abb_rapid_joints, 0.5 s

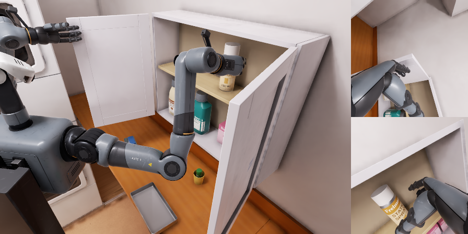R joints -8 76 73 105 52 -93 90, 349 -685 1631, 89 1 -46, 1 -100 -1, 67, tips 16 -10 123, 29 103 124, 6 44 75, -13 41 66. L joints 83 45 -7 115 -118 84 -33, 423 -33 1732, 28 -95 15, -91 -21 36, 96, tips 17 13 122, 29 -106 123, 6 -107 125, -18 -107 121. Torso joints 877. Camera -439 -582 1910, 82 11 -56, 13 -99 0
T_ROB_R: MoveAbsJ [-8.2,76.5,72.6,105.2,51.8,-93.1,89.7], vmax, fine, tool0;
T_ROB_R: g_MoveTo 67.0;
T_ROB_R: Set_thumb [16.5,-10.2,122.6];
T_ROB_R: Set_index [28.7,102.6,124.4];
T_ROB_R: Set_middle [5.6,44.0,74.9];
T_ROB_R: Set_ring [-13.2,40.7,66.3];
T_ROB_L: MoveAbsJ [83.1,45.1,-7.2,115.0,-117.8,83.5,-32.6], vmax, fine, tool0;
T_ROB_L: g_MoveTo 96.0;
T_ROB_L: Set_thumb [16.8,12.6,122.0];
T_ROB_L: Set_index [29.1,-105.9,123.5];
T_ROB_L: Set_middle [5.6,-106.9,124.6];
T_ROB_L: Set_ring [-18.0,-107.0,121.0];
Set_torso [877.4];

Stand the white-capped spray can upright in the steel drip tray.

T_ROB_R: MoveAbsJ [-8.2,76.3,72.6,105.3,51.7,-93.0,89.7], vmax, fine, tool0;
T_ROB_R: g_MoveTo 82.8;
T_ROB_R: Set_thumb [16.5,-12.5,121.6];
T_ROB_R: Set_index [28.8,106.1,123.3];
T_ROB_R: Set_middle [5.6,83.9,122.6];
T_ROB_R: Set_ring [-13.3,40.7,66.4];
